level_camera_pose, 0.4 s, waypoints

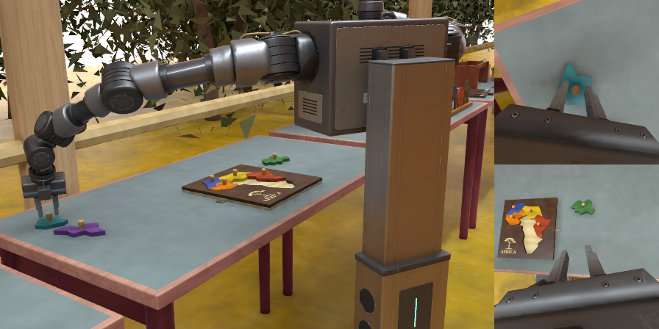R 318 261 1947, -49 85 20, 38 0 93, 32. L -580 516 1455, -12 93 36, 95 0 33, 32. Base. Camera 558, -1 26 97, 100 2 0
R580565737451585520538500593032 L355629614488593536595500533032 B500500500

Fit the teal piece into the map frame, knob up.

L355631614488593535595500533032
